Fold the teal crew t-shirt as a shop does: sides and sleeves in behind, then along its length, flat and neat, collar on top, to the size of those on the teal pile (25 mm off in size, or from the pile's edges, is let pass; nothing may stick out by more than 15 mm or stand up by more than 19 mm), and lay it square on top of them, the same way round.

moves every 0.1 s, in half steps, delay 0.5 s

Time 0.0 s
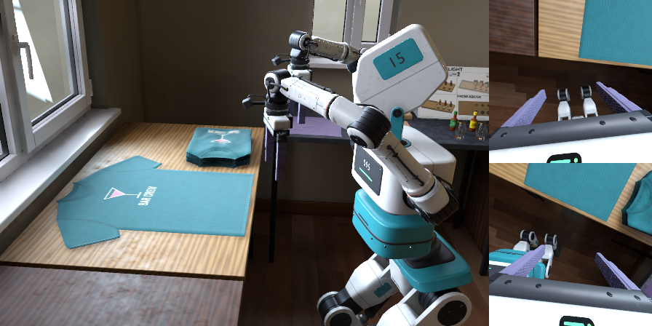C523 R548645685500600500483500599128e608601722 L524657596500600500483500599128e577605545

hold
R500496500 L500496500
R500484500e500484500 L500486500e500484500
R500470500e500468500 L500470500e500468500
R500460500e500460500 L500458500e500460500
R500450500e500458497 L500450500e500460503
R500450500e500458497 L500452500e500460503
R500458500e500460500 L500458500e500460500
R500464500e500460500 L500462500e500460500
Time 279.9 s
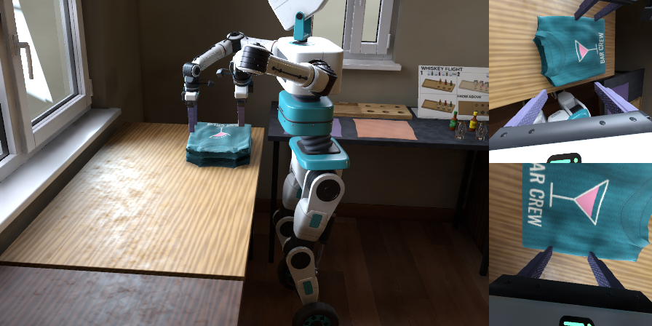C523 R444696799500600501497501400090e491609853 L500663750502588547504453588120e508585646

R499508520
R501506508
hold
hold
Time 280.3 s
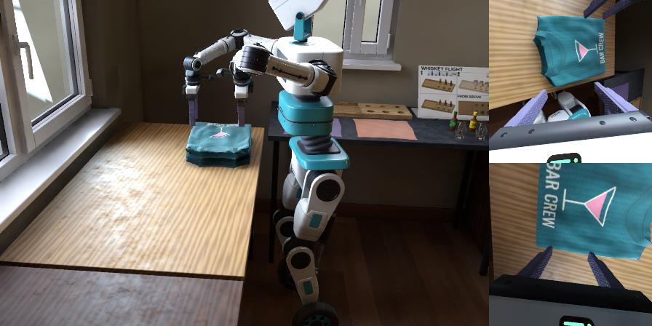C523 R444692807500600501497501400090e495606858 L500663750502588547504453588120e508585646

hold
R500490497500500500508
R501480496500500500515
R504474493
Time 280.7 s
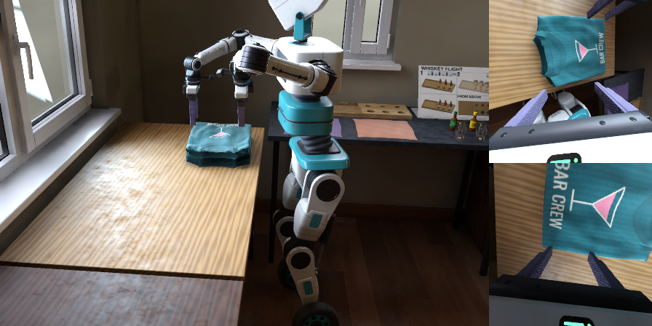C523 R444693811500600501497501400090e497607860 L500663750502588547504453588120e508585646

R504472493500500500523
R504468493
R505466491500500500507
R505464491
R505462491500500500508
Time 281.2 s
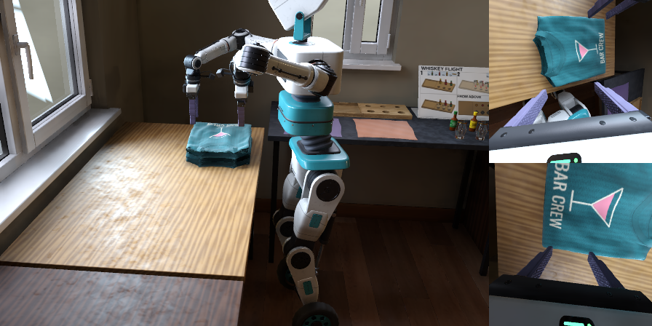C523 R444691811500600501497501400090e497606860 L500663750502588547504453588120e508585646

R503460490e503480500
R505458488e499476494
R505458488
R506458489
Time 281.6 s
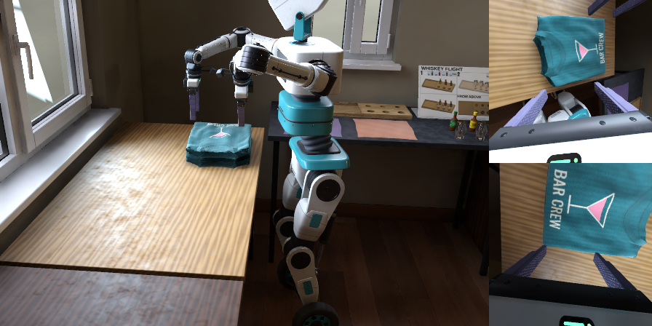C523 R445684809500600501497501400120e498604861 L500663750502588547504453588120e508585646

R506458489
R505460491
R503462490
R503466490
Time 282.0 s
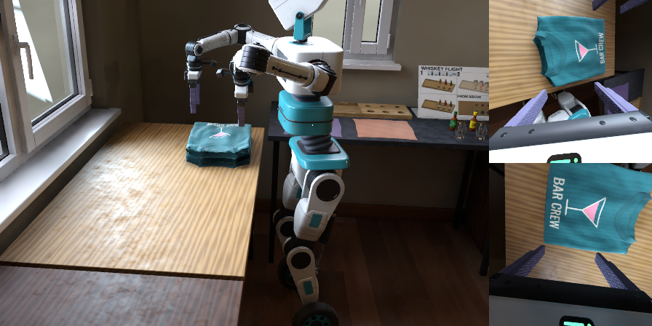C523 R446674807500600501497500400128e498600860 L500663750502588547504453588120e508585646

R504468493
R502472494
R502476494
R502480494
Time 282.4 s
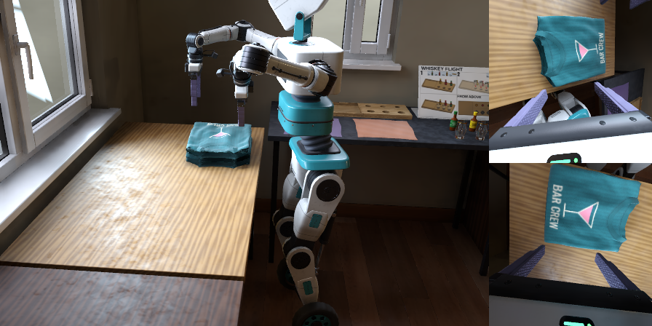C523 R448665804500600501497501400128e498596859 L500663750502588547504453588120e508585646

R501488496
hold
R500500500
hold
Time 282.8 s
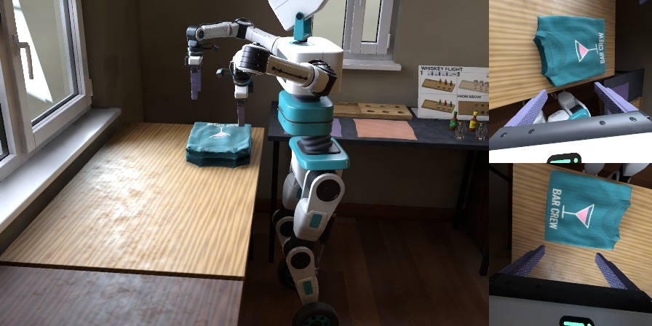C523 R448658803500600501497501400128e498594858 L500663750502588547504453588120e508585646

hold
hold
hold
hold
